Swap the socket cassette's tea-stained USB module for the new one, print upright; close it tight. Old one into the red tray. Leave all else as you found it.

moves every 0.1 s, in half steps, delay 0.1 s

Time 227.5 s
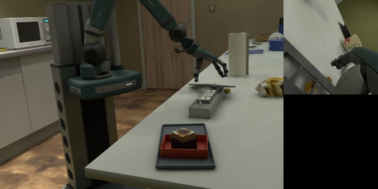C514 R571565555511597478598493517096t515484620i521606624m504610623e478450564

R497546501
R498538499i500504498
R500530500
R499526502t500500501
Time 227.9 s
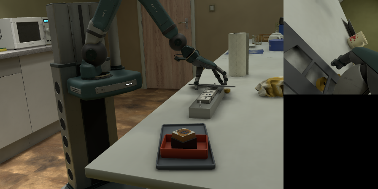C514 R571573555511597478598493517096t515484620i521606624m504610623e485453563

R500516500
hold
R500500500i500506497
Rt500502501i500499501m500495503
Rm500489503
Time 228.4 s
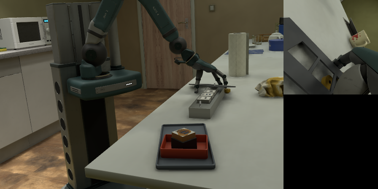C514 R571575555511597478598493517096t515483621i521607624m504610623e486454563

Rm500489502
Ri500501500m500488500
Rm500488500
Rt500507502i500498501m500501500
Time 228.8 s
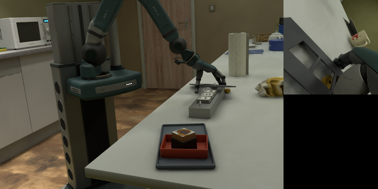C514 R571575555511597478598493517096t515484622i521607624m504597625e486454563

Rt500515504i500491503m500502501
Rt500523505i500486504m500500501
Ri500485504m500496500
Rt501522504i499479504m500490499
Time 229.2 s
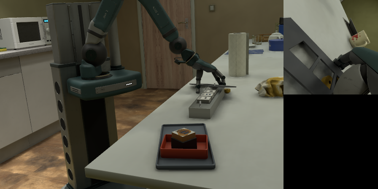C514 R571575555511597478598493517094t515492624i521605624m504597626e486454563

R498502499
R497502498
R497500498502502501500i500483504
R497500498
